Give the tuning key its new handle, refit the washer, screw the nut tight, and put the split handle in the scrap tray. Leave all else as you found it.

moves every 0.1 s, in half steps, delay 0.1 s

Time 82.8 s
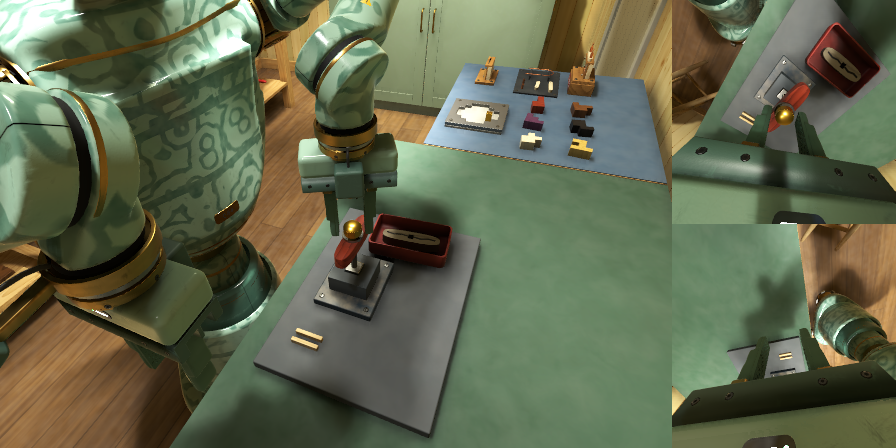C542 R460584296500600500408500540044e391549285 L499596351501600500597500524034e516518417

L501500502499378503500e500500500
L501498502500378500500e501500502
L498498501500386500500e501500502
L498498501498428501500
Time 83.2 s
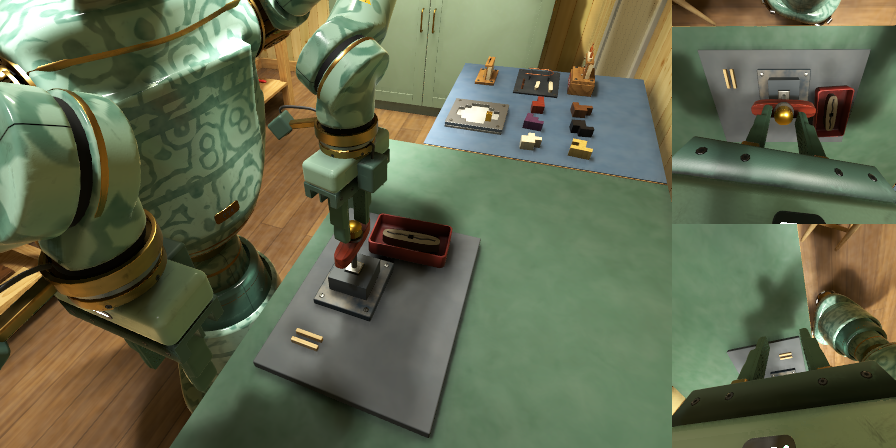C542 R460584296500600500408500540044e391549285 L499596351500600500543500590034e515517417

L498500501498472501500e504502503
hold
hold
L500500500500506500477
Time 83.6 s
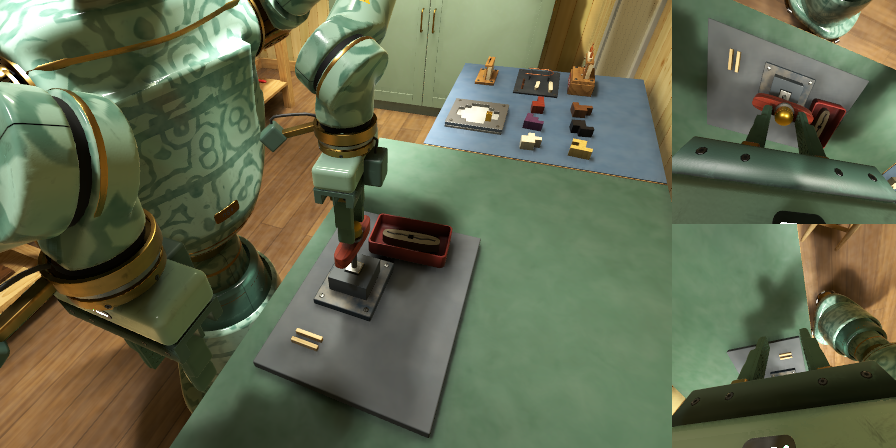C542 R460585296500600500408500540044e391549285 L499596351500600500532500595034e516518418

L500500500500516500500
L501498502502552499500
L501500502502588499500
L500500500502610499500
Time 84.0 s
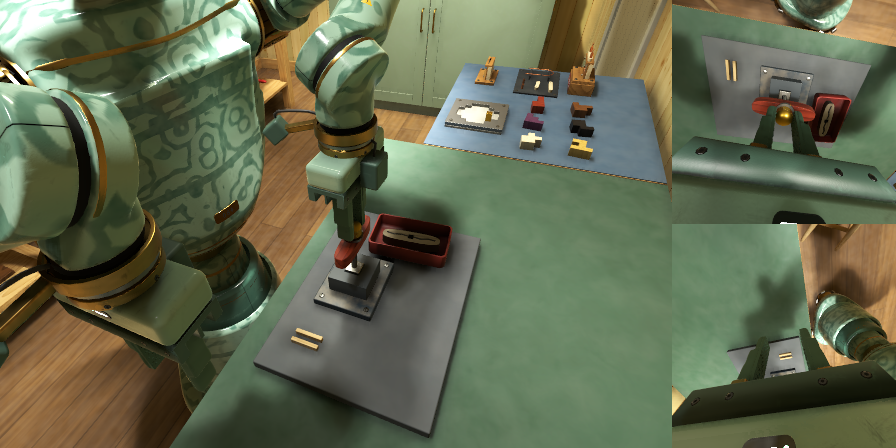C542 R460585295500600500408500540044e391549285 L499596351500600500563500577022e519522418

L498500501500618500500
L498500501500622500500
L500500500500622500500
L500500500500622500500
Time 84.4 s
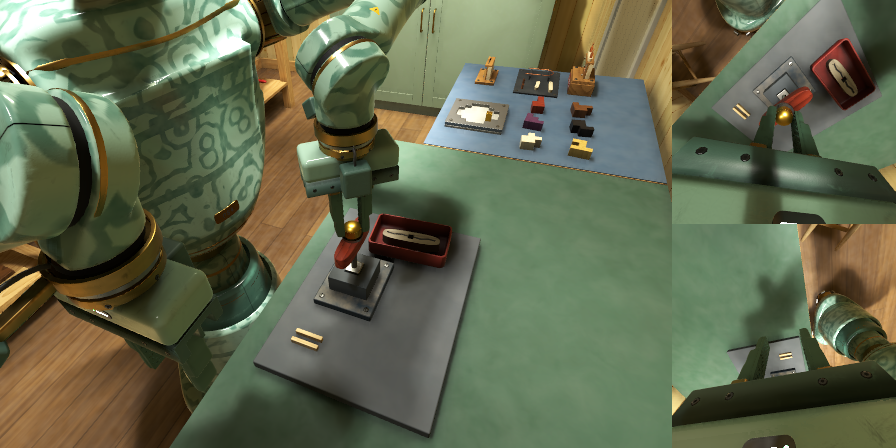C542 R460584296500600500408500540044e391549285 L499596351500600500600500500022e524532418

L498500501500622500500
L498500501499624498500
L498502501499624498500
L500502500502622499500
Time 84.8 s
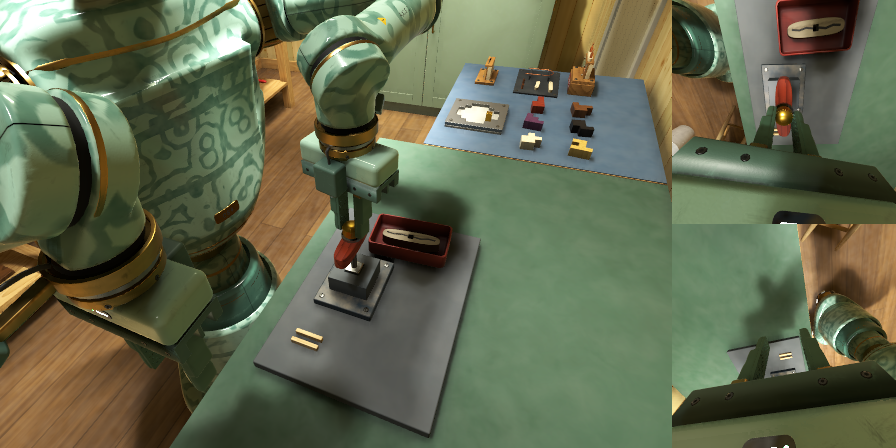C542 R460584296500600500408500540044e391549285 L499596351500600500562500422022e526542418

L500502500502622499500
L498502501500622500500
L496502502500622500500
L496502502500622500500
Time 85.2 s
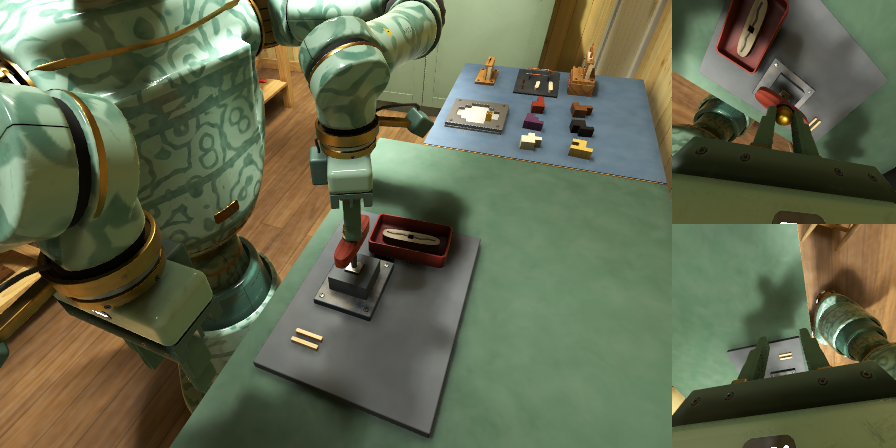C542 R460585296500600500408500540044e391549285 L499596351500600500478500402022e527551417

L496502502500622500500e495552489
L498502501500622500500
L498502501502622499500
L498502501502622499500e492532493
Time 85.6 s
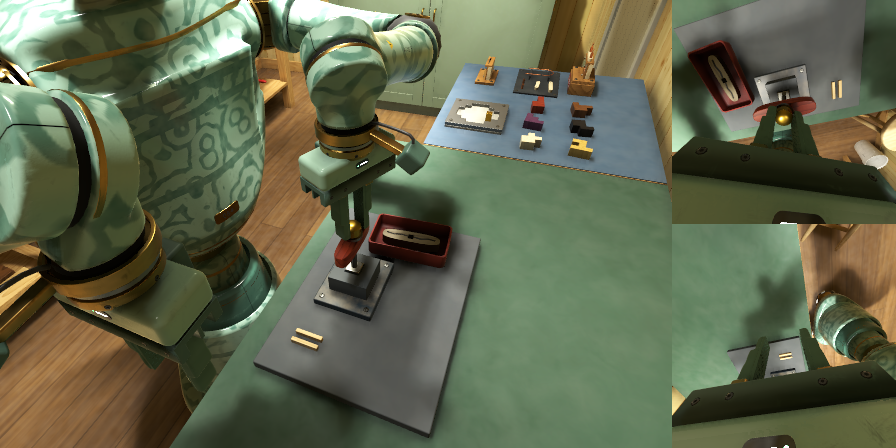C542 R460585295500600500408500540044e391549285 L499596350500600500410500456022e525561415

L498502501500622500500e496514497
L498502501500622500500e500502500
L498502501502622499500e497504499
L498502501502622499500e496506497
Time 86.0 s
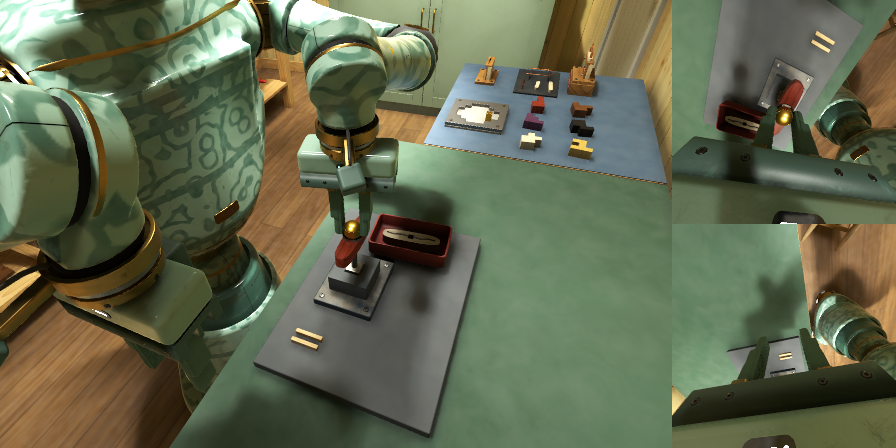C542 R460584296500600500408500540044e391549285 L499596350500600500410500543022e525563414

L498502501502614499500
L499502503500574500500
hold
hold
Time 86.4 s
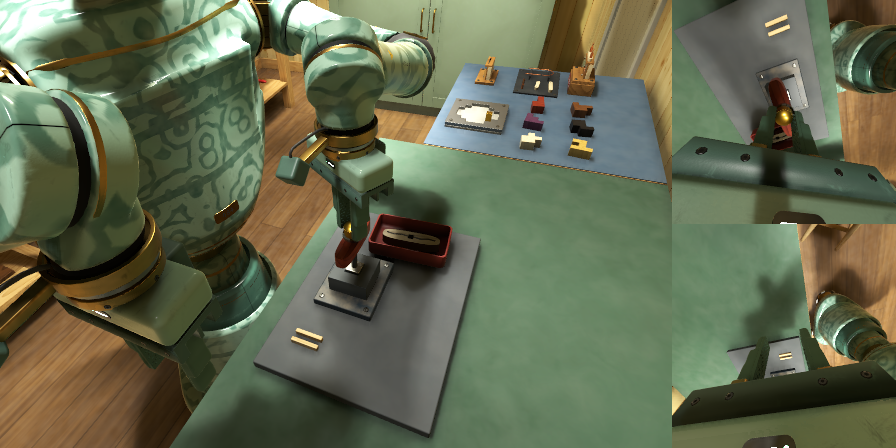C542 R460585296500600500408500540044e391549285 L499596350500600499445500584022e524566414

hold
L498502501500450500512
L498502501500402500500
L500500500500380500500
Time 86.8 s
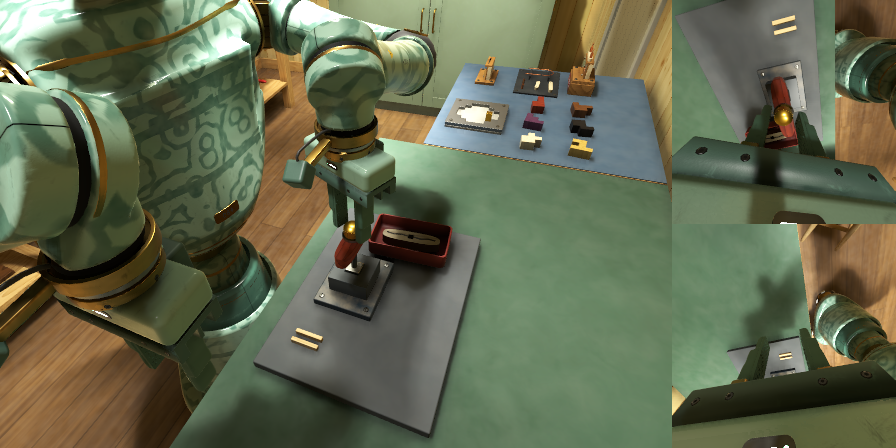C542 R460585295500600500408500540044e391549285 L499596350500600500420500560034e525562415

L498498501498378501500
L498498501498376501500
L499498503498378501500
L501498502498378501500
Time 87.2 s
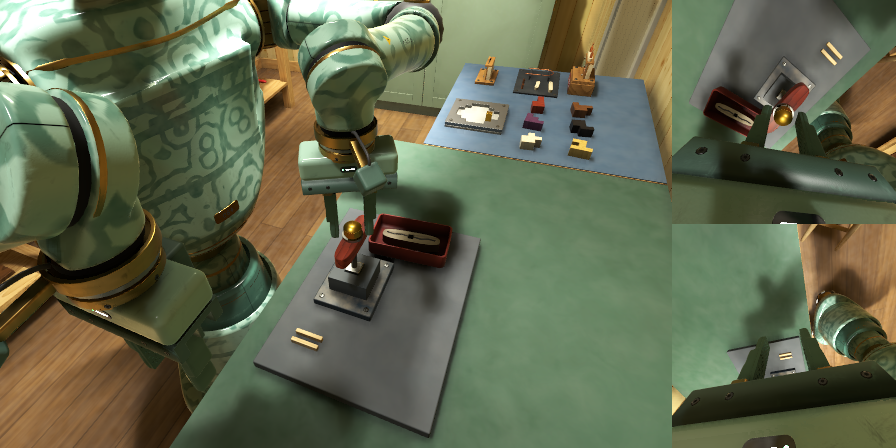C542 R460584296500600500408500540044e391549285 L499596350500600500403500475034e527552417

L498496501498378501500
L498496501501378502500
L498498501501378502500
L500498500498378501500
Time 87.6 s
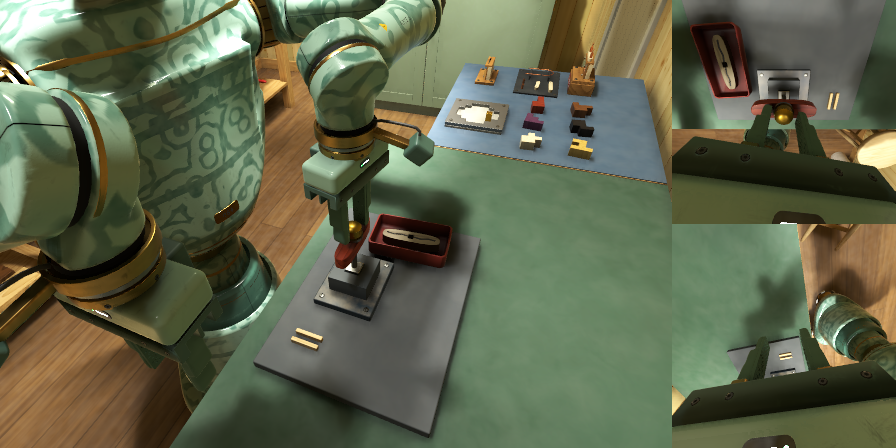C542 R460585296500600500408500540044e391549285 L499596350500600500459500409034e526541418

L500498500498378501500
L499498503498378501500
L498498501500378500500
L498498501500380500500
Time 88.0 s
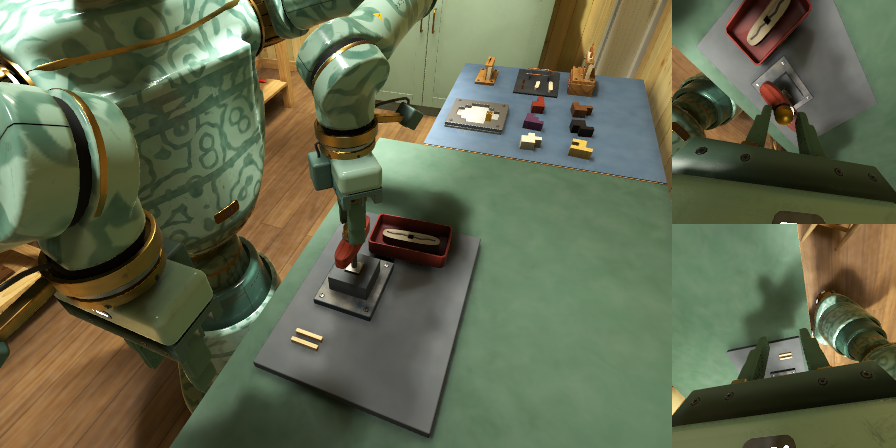C542 R460585296500600500408500540044e391549285 L499596351500600500546500411034e523532418

L498498501499380503500
L499498503499378503500
L499498503498378501500
L498498501500378500500e466450494
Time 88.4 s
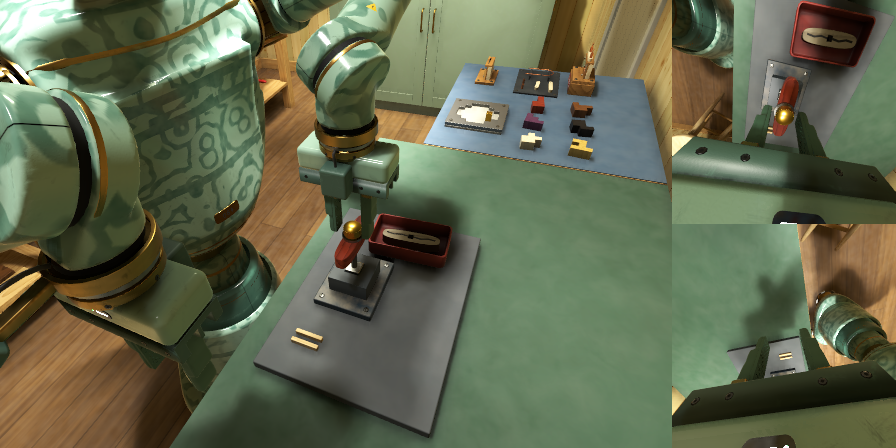C542 R460585296500600500408500540044e391549285 L499596351500600500598500480034e519522418

L500498500500378500500e473464495
L500498500498378501500e488484499
L501500502499378503500e501500502
L499498503499378503500e503502501
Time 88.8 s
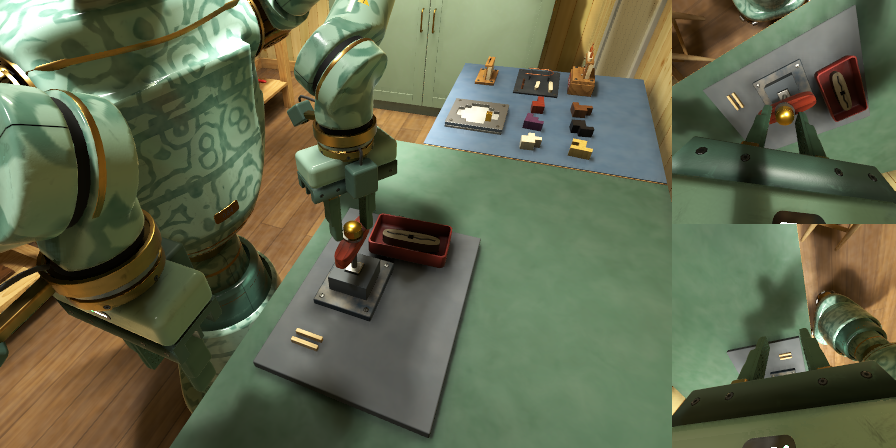C542 R460585296500600500408500540044e391549285 L499596351500600500577500564034e515518417

L498498501498386501500e504502503
L498498501500428500500
L498500501500472500500
hold
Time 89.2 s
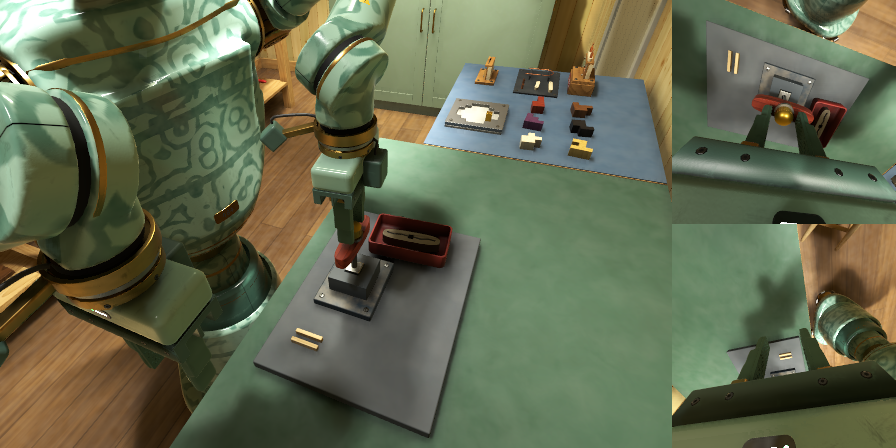C542 R460585296500600500408500540044e391549285 L499596351500600500532500595034e515517417

hold
L501498502500506500477
L501500502500516500500
L500500500500550500500
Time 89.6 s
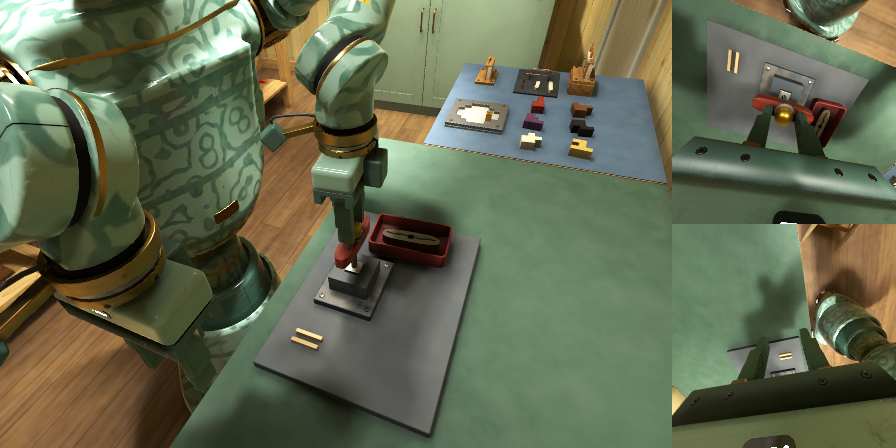C542 R460584296500600500408500540044e391549285 L499596351500600500537500593023e516518417

L498500501500588500500
L500500500500612500500
L500500500500622500500
L500500500500622500500
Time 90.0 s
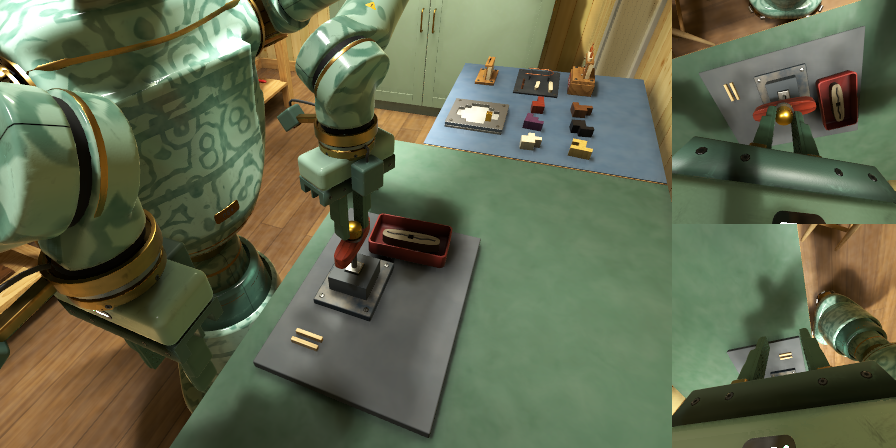C542 R460585296500600500408500540044e391549285 L499596351500600500590500543023e521527418

L498502501499622498500
L498502501500622500500
L500502500502622499500
L500502500502622499500
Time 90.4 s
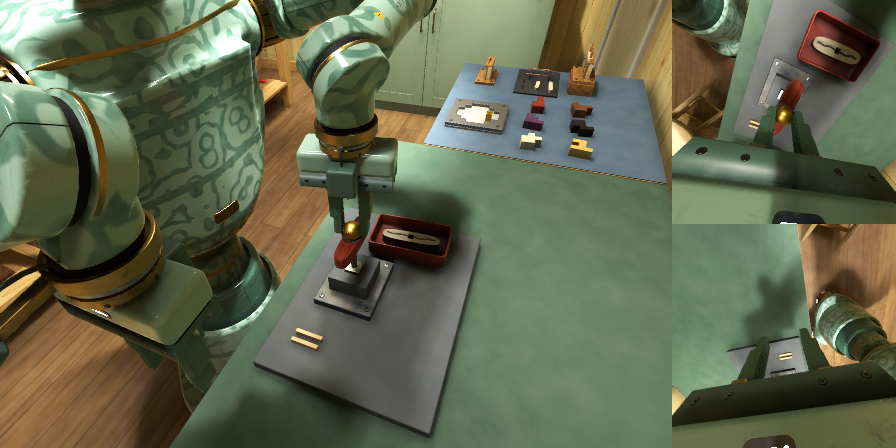C542 R460584296500600500408500540044e391549285 L499596351500600500590500457023e525537418

L498502501500622500500
L498502501500622500500
L498502501500622500500
L498502501500624500500
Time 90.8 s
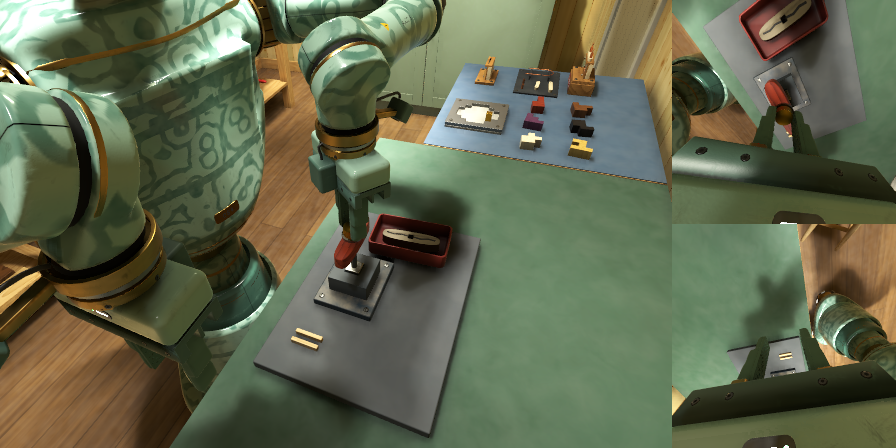C542 R460585295500600500408500540044e391549285 L499596351500600500523500403023e527546417

L498502501500622500500e501554493
L498502501500622500500
L498504501500622500500
L496504502500622500500
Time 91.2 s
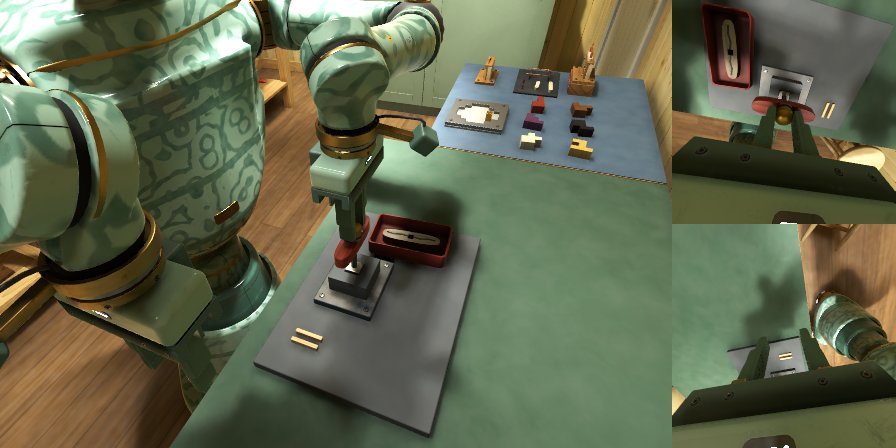C542 R460585295500600500408500540044e391549285 L499596350500600500438500421023e526556416

L496504502500624500500e489550490
L498504501502624499500e489536492
L498504501500624500500e496518495
L498504501500622500500e499506498
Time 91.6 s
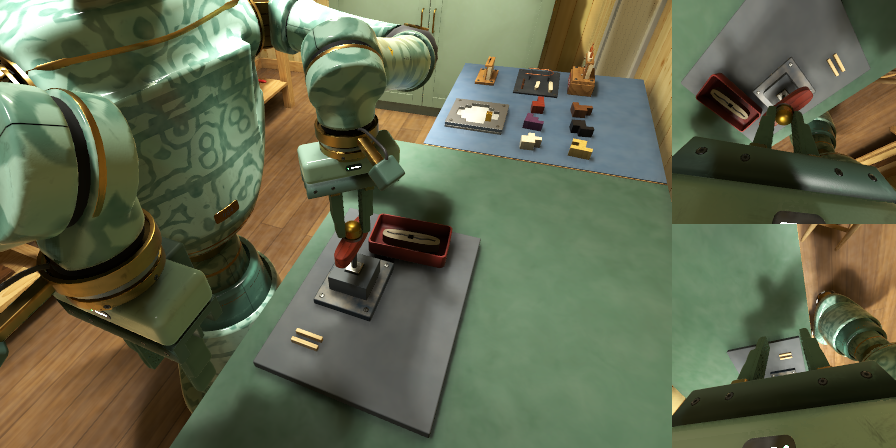C542 R460585296500600500408500540044e391549285 L499596350500600500400500500023e525563414

L498504501502622499500e499504498
L498504501502622499500e497506499
L498504501502614499500
L499504503500574500500
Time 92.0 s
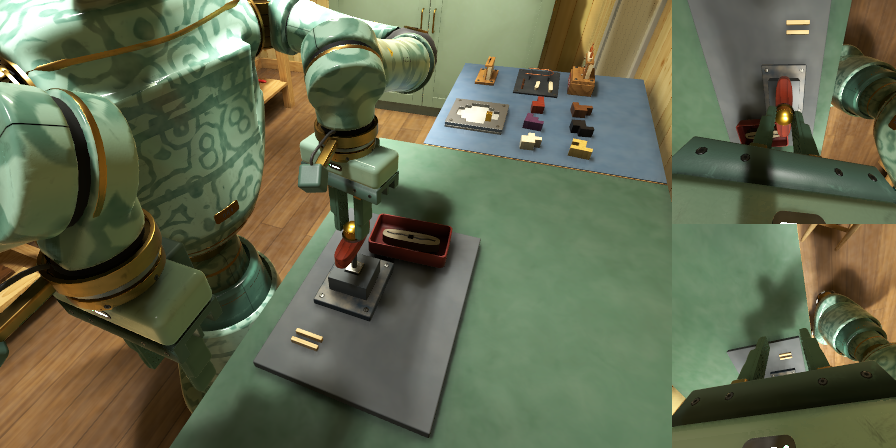C542 R460584296500600500408500540044e391549285 L499596350500600500435500576023e524564414

hold
hold
hold
L498504501500450500511
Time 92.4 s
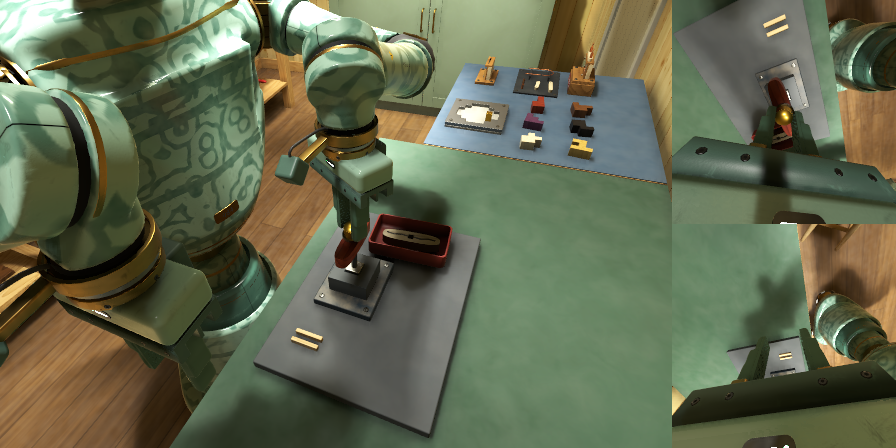C542 R460585296500600500408500540044e391549285 L499596350500600500446500584023e524566414

L500504500500402500500
L500500500500378500500
L498496501498378501500
L498498501498378501500
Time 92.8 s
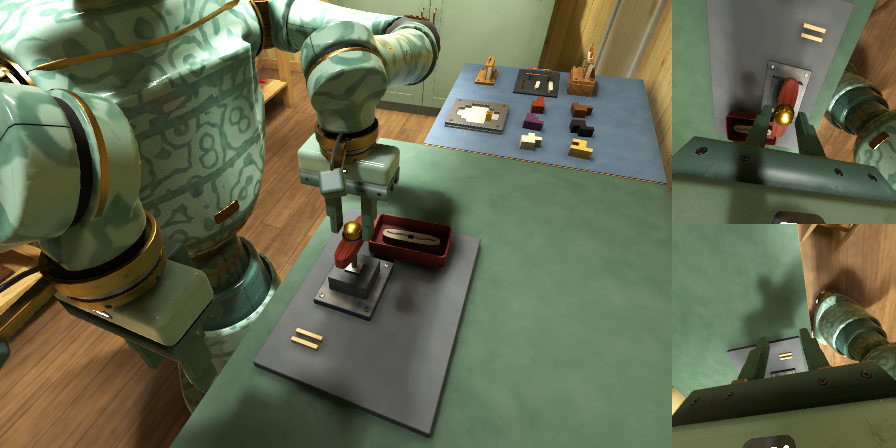C542 R460584296500600500408500540044e391549285 L499596350500600500402500520034e526557416

L499498503498378501500
L500498500500378500500
L498498501500378500500
L498498501498378501500
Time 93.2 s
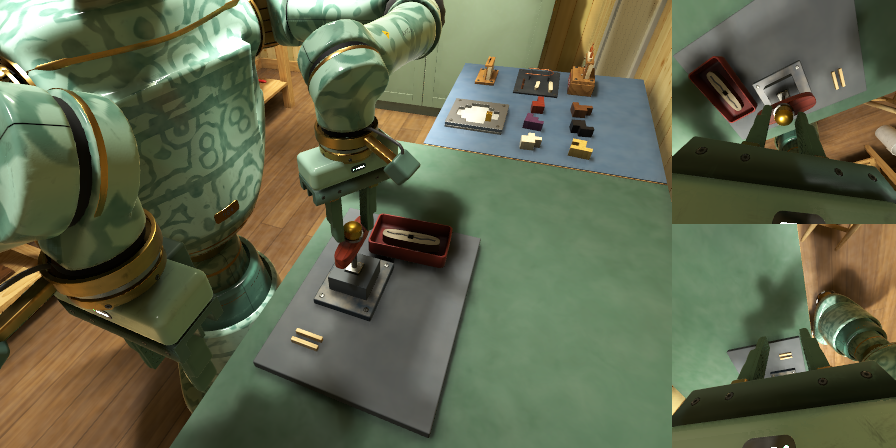C542 R460585296500600500408500540044e391549285 L499597350500600500423501436034e526546417

L499498503498378501500
L501498502498378501500
L500498500498380501500
L498498501499378503500
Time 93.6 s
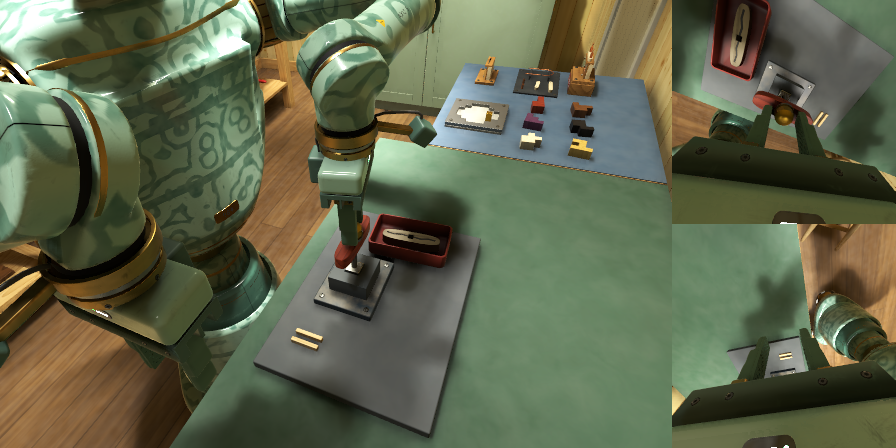C542 R460585296500600500408500540044e391549285 L499597350500600500502500400034e525537418

L496498502499378503500
L498498501500378500500
L498498501500380500500
L500498500498378501500
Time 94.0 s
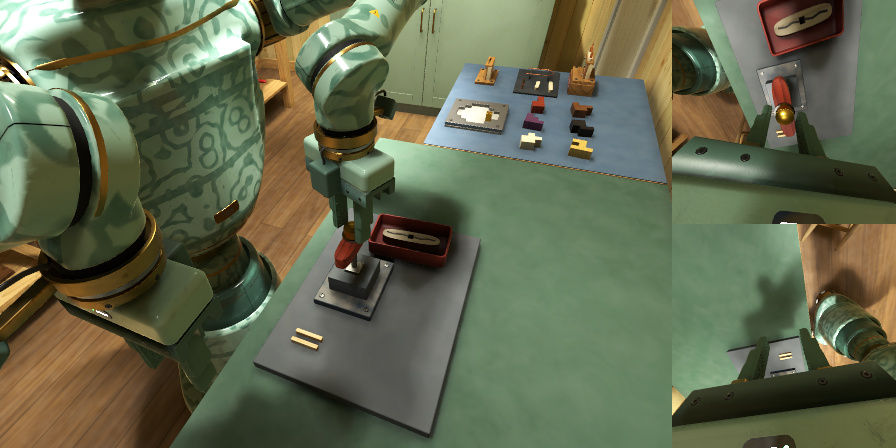C542 R460585296500600500408500540044e391549285 L499597351500600500579500439034e521527418

L498498501499378503500
L499498503499378503500e469452495
L501498502500378500500e472460498
L500498500500378500500e486482498
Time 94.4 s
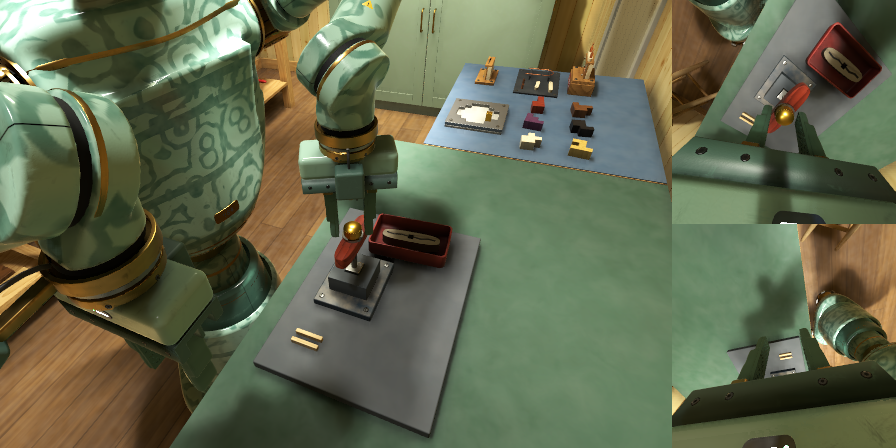C542 R460585296500600500408500540044e391549285 L499597351500600500597500524034e516518417

L500498500498378501500e500500500
L499498503498378501500e503502501
L499498503499386503500e504502503
L498498501498428501500e504506498
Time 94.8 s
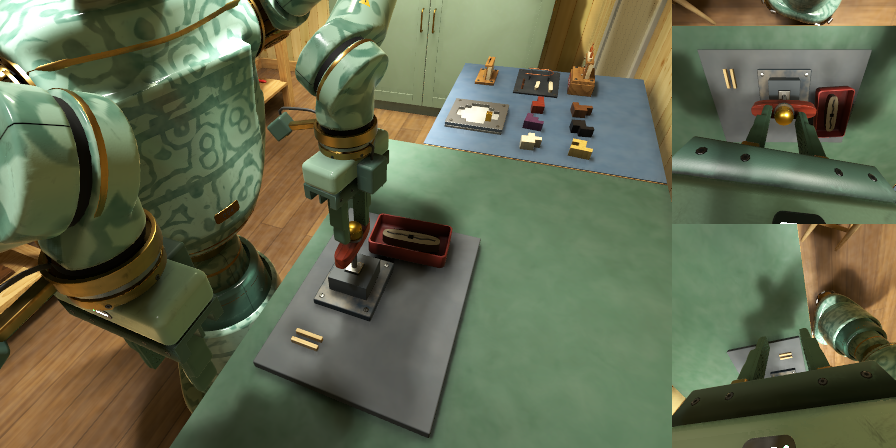C542 R460584296500600500408500540044e391549285 L499596351500600500543500590034e516518417

L498500501500474500500
hold
hold
L500498500500504500466
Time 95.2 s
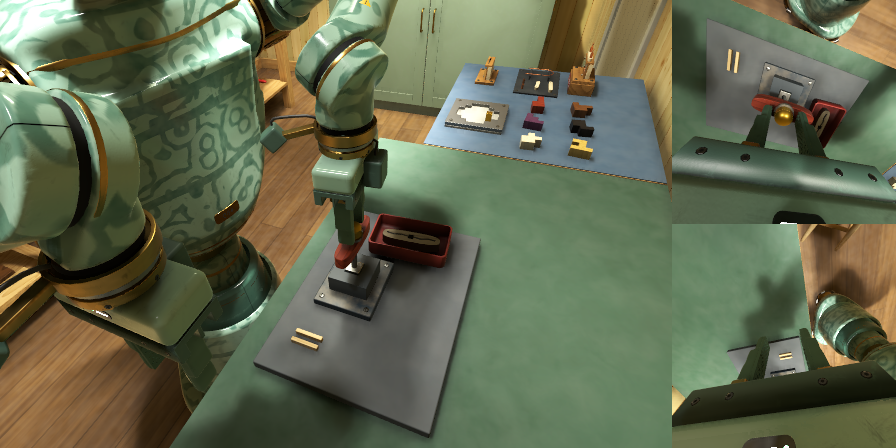C542 R460584296500600500408500540044e391549285 L499596351500600500532500595034e516518417

L500498500500510500500
L501500502500528500500
L501500502500550500500
L500500500500582500500
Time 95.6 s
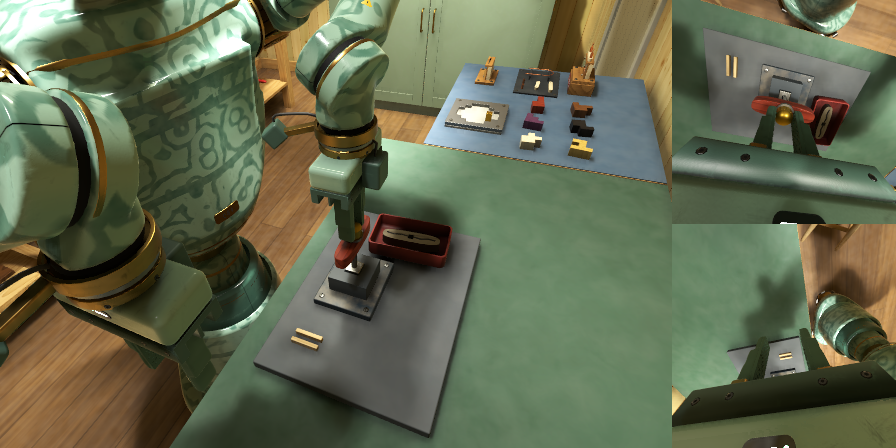C542 R460584295500600500408500540044e391549285 L499596351500600500551500586023e518521418

L498500501502606499500
L498500501502620499500
L500500500500622500500
L500502500500622500500
